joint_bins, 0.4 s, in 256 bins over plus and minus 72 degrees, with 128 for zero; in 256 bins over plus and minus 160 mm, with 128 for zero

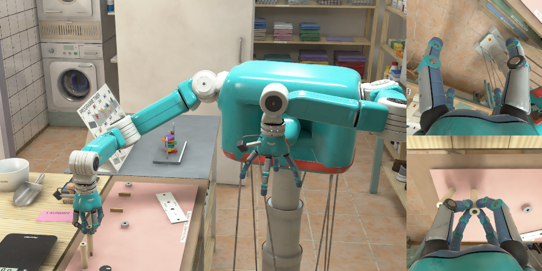R joints 28 56 -18 80 -121 95 41, 461 -500 101, 1 -1 -100, -85 52 -1, 12, tips 0 -13 122, 13 0 122, 0 13 122, -12 0 122. L joints 94 29 -66 91 -83 98 -8, 419 23 329, 0 0 -100, 0 -100 0, 126, tips 0 73 123, 73 0 123, 0 -73 123, -73 0 123. Torso joints 584. Base. Camera 1604 251 902, -88 -31 -35, -33 94 0

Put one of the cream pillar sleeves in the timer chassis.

106 143 143 158 139 133 138 0 128 127 129 130 128 129 128 130 129 126 128 129 128 128 128 128 128 128 128 255 128 128 128 128 128 128 128 128 128 128 128 128 128 128 128 128
